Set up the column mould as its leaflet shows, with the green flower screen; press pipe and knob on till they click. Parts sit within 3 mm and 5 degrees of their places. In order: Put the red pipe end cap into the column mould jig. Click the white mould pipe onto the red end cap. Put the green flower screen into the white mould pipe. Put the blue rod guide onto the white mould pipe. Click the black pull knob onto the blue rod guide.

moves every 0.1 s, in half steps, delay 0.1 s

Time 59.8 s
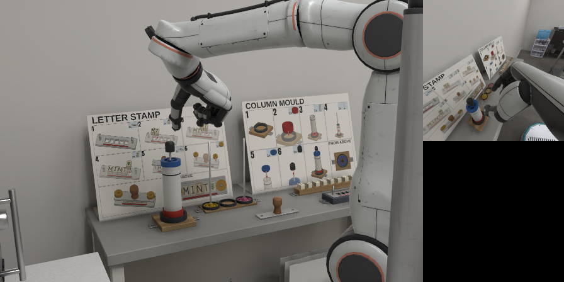C513 R487552535466580549582500557029t521531676i522602678m509562605r486557594l469556584e567503422

R506496492
hold
hold
hold
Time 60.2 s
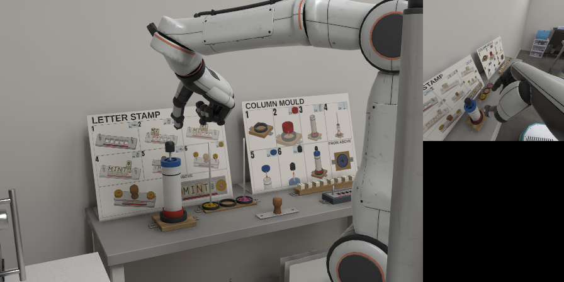C513 R488552533466581549582500557030t521531676i522602678m509562605r486557594l470555585e568503421

hold
R502498500
hold
hold
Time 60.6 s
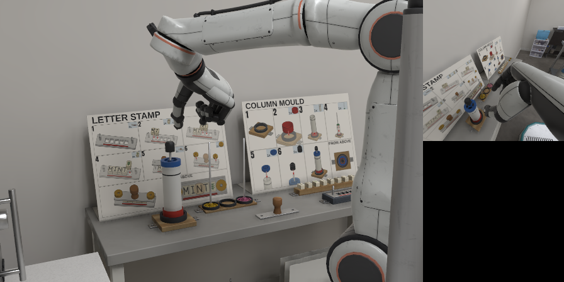C513 R488552533467581548582500557030t521531676i522602678m509562605r486557594l470555585e568503421

hold
hold
hold
hold
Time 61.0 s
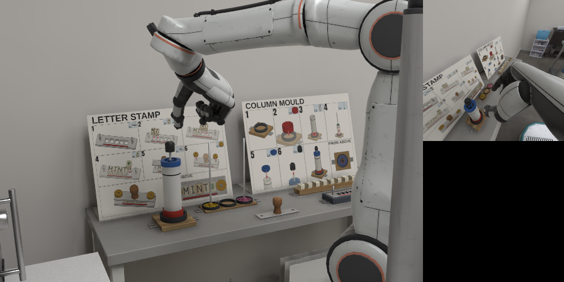C513 R488552534466581548582500557030t521531676i522602678m509562605r486557594l470555585e568503421

done
